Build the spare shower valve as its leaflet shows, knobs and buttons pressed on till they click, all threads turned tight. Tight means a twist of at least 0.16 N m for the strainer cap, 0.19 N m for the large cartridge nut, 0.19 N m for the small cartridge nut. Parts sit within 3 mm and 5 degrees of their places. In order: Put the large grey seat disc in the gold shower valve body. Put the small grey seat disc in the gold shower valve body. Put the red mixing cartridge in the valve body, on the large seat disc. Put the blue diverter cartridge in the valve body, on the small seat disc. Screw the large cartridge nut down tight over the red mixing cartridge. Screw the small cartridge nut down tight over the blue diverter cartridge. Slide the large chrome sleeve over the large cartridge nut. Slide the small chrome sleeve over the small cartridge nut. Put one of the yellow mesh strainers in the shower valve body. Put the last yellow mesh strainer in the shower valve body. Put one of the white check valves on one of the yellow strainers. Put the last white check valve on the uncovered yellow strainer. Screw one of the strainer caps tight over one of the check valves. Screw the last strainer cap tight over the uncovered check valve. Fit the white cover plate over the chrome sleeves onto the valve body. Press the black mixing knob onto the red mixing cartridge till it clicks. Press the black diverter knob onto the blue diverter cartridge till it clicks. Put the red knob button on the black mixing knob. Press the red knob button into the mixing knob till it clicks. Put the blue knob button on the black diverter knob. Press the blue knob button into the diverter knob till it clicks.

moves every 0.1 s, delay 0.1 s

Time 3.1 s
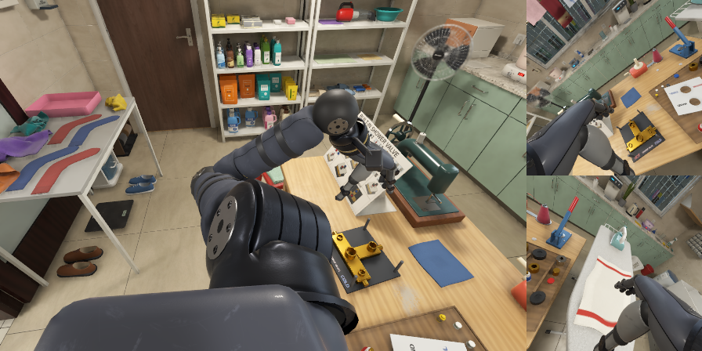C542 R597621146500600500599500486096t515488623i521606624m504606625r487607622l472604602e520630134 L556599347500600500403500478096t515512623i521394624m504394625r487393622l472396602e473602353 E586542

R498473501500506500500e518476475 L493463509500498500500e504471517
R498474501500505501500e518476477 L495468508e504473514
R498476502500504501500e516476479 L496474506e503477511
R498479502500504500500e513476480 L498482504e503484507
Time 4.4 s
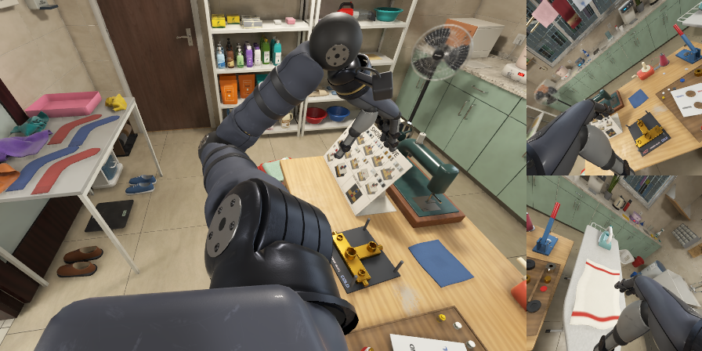C542 R596602147500600500596500473096t515488623i521606624m504606625r487607622l472604602e531610114 L552577353500600500403500475096t515512623i521394624m504394625r487393622l472396602e476586362 E586542

R500517500e501517499 L500516500e501518501
R500520500e499520500 L501520500e499521500
R500525500e496523501 L500525500e497523498
R500524500e497523501 L500524500e497523498
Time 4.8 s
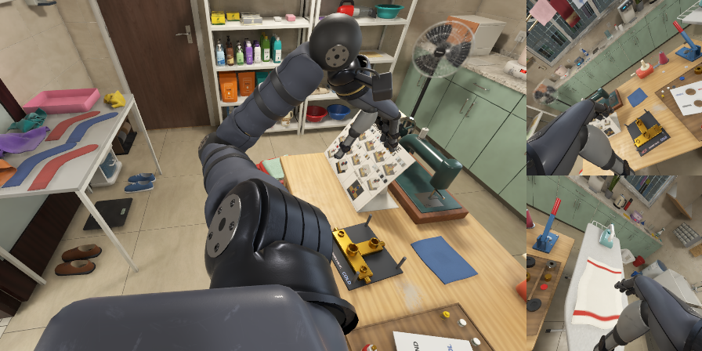C542 R596602147500600500596500473096t515488623i521606624m504606625r487607622l472604602e531610114 L553577353500600500403500475096t515512623i521394624m504394625r487393622l472396602e477587362 E586542

R499521500e499521500 L499521500e499521499
R500519500e500520500 L500519500e500520500
R500520500e500520500 L500520500e500520500
R500521500e500521500 L500521500e500521500
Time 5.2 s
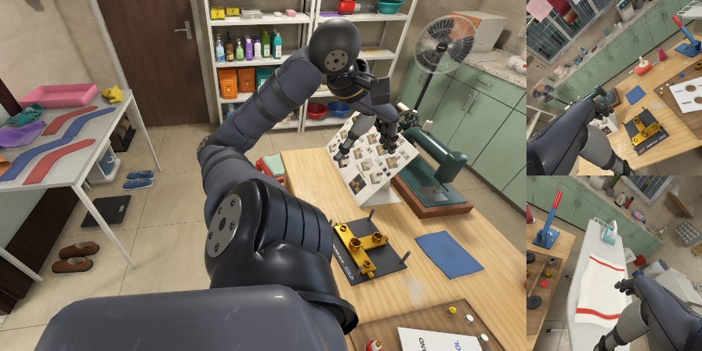C542 R596603147500600500596500473096t515488623i521606624m504606625r487607622l472604602e530611115 L553578353500600500403500475096t515512623i521394624m504394625r487393622l472396602e476587362 E586542

R500521500e500521500 L500521500e500522500
R500519500e501520500 L500519499e500520500
R500519500e501519500 L500518500e500519500
R500520500e499520500 L500520500e499520500
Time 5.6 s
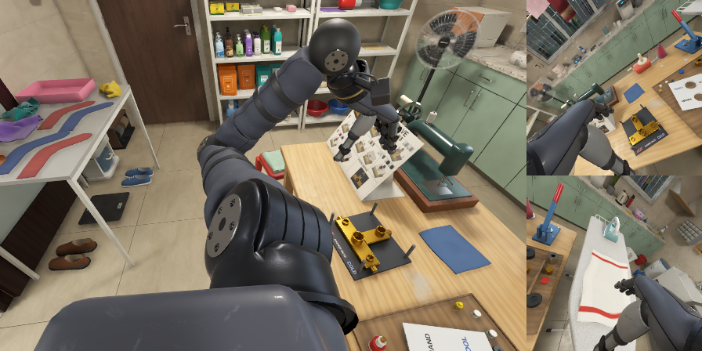C542 R596603147500600500596500473096t515488623i521606624m504606625r487607622l472604602e530611115 L552578353500600500403500474096t515512623i521394624m504394625r487393622l472396602e476587362 E586542

R500520500e500520500 L500520500e499520500
R500518500e501519499 L500519500e500520500
R500519500e500519499 L500519500e500520500
R500519500e500519500 L500519500e500520500
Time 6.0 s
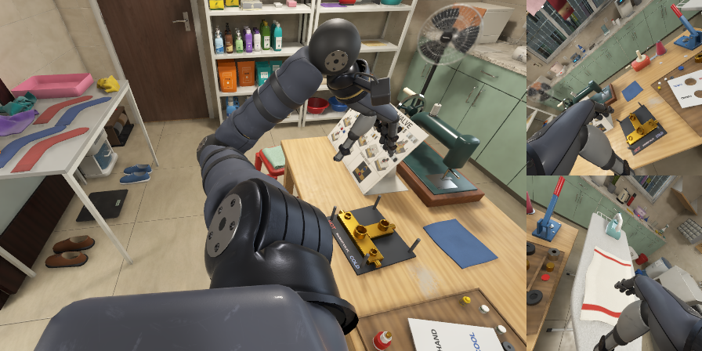C542 R596603147500600500596500473096t515488623i521606624m504606625r487607622l472604602e530611115 L553578353500600500403500475096t515512623i521394624m504394625r487393622l472396602e476587362 E586542

R500519500e500520500 L500519500e500520500
R500519500e500520500 L500519500e500520500
R500519500e500519500 L500518500e500519500
R500518500e501518500 L500517500e500518500
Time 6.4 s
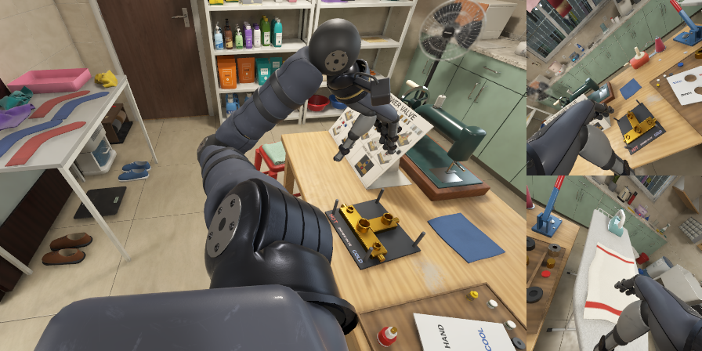C542 R596603147500600500596500473096t515488623i521606624m504606625r487607622l472604602e530612115 L553579353500600500403500475096t515512623i521394624m504394625r487393622l472396602e476589362 E586542

R500519500e500519500 L500519500e499519500
R500519500e500519500 L500519500e499520500
R500518500e501519499 L500518499e500519500
R500516500e503518499 L500516499e501518501
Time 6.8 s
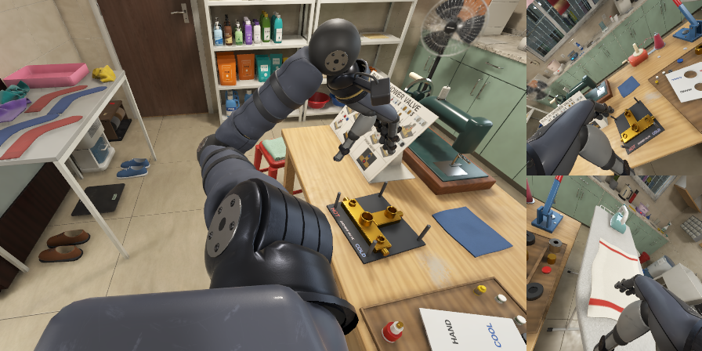C542 R596603147500600500596500473096t515488623i521606624m504606625r487607622l472604602e530612115 L553579353500600500403500474096t515512623i521394624m504394625r487393622l472396602e476588362 E586542

R500512500e505516499 L500513500e503515502
R500508500e504510499 L500507500e502510502
R500500500 L500500500
hold
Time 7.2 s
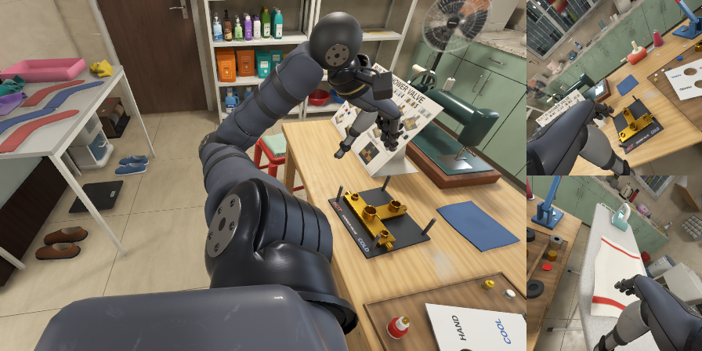C542 R596601147500600500596500473096t515488623i521606624m504606625r487607622l472604602e532610114 L553576352500600500403500475096t515512623i521394624m504394625r487393622l472396602e477586362 E586542

L500502499
hold
hold
hold
B500500502
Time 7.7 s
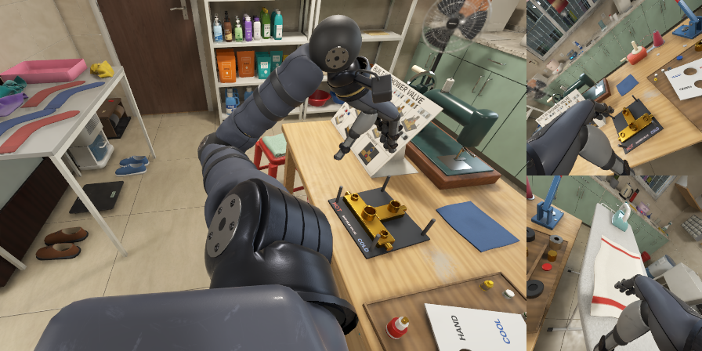C542 R596602147500600500596500473096t515488623i521606624m504606625r487607622l472604602e531610115 L552577353500600500403500475096t515512623i521394624m504394625r487393622l472396602e476587362 E586542

B500500506
B500500513
B500500520
L500500500 B500500527
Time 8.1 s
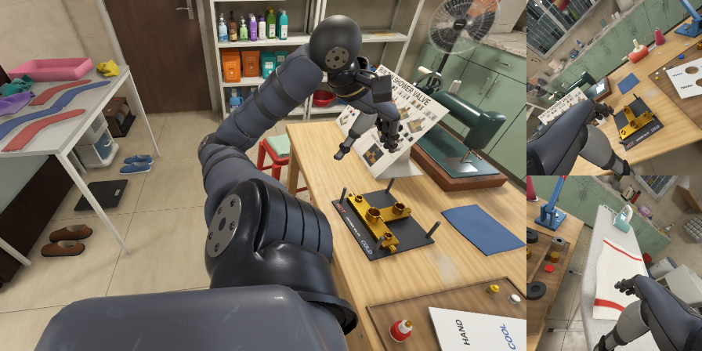C542 R596602147500600500596500473096t515488623i521606624m504606625r487607622l472604602e530610114 L553577352500600500403500475096t515512623i521394624m504394625r487393622l472396602e478587362 E586542

L500500500 B500500532
R501501500 B500500538
L500500500 B500500544
R501500500 B500500550
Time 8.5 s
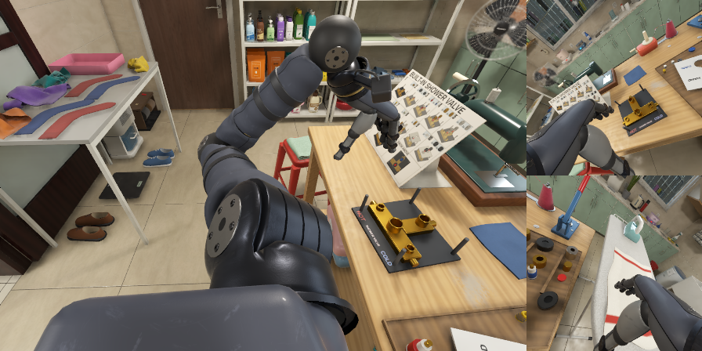C542 R596602147500600500596500473096t515488623i521606624m504606625r487607622l472604602e529610114 L552577353500600500403500475096t515512623i521394624m504394625r487393622l472396602e479587362 E586542

B500500555
B500500497
hold
hold
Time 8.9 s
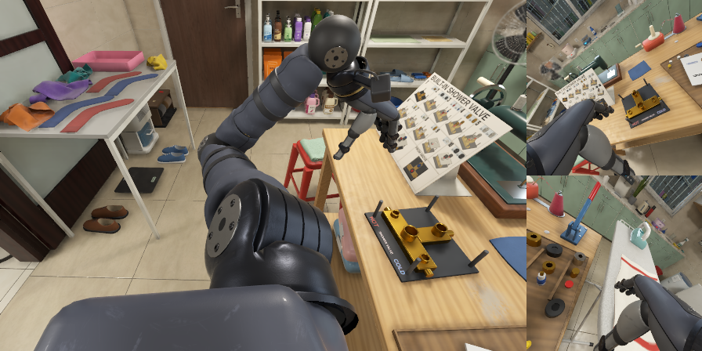C542 R596602147500600500596500473096t515488623i521606624m504606625r487607622l472604602e531610114 L552577353500600500403500475096t515512623i521394624m504394625r487393622l472396602e476587362 E586542

hold
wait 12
E487502
E461505
E428509
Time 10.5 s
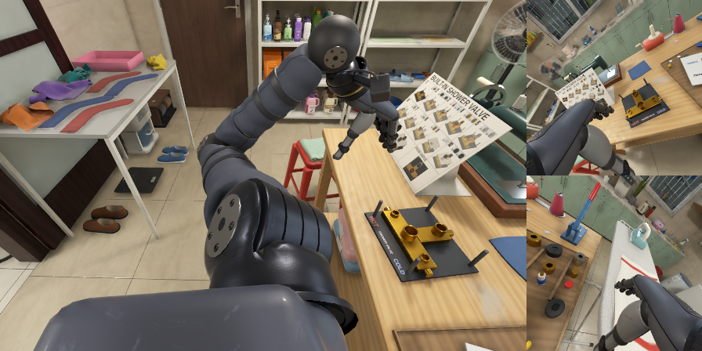C542 R597602148500600500596500474096t515488623i521606624m504606625r487607622l472604602e532610115 L551578353500600500404500474096t515512623i521394624m504394625r487393622l472396602e475587362 E585542

E396512
E372515
E358517
E356518
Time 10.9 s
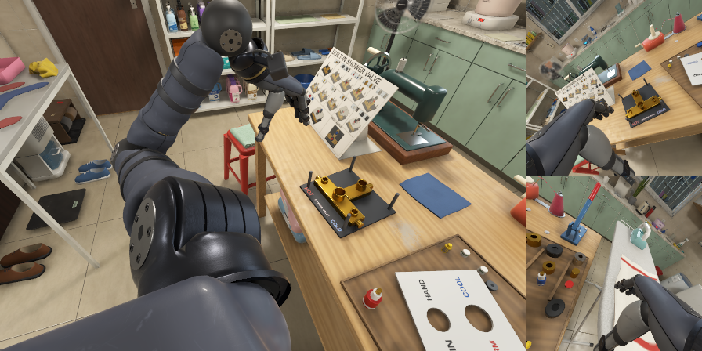C545 R621601190500600500599500512096t515488623i521606624m504606625r487607622l472604602e574609135 L502577363500600500421500439096t515512623i521394624m504394625r487393622l472396602e428586343 E563545

E366516
R500500499 E387514
E419510
E453506
